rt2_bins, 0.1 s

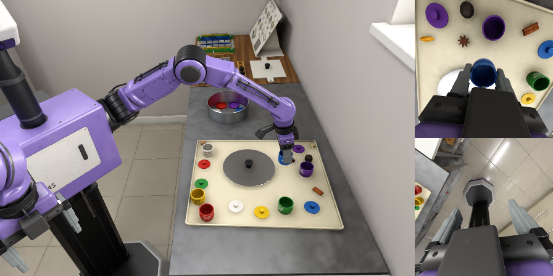R 402 -138 369, 0 0 -100, 0 -100 0, 94. L 497 618 102, 12 11 -99, 67 -74 0, 49. Base. Camera 840 -132 857, -54 54 -64, 74 67 -6

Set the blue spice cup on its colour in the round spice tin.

0 128 128 128 128 128 128 0 111 138 130 128 128 129 150 128 128 128
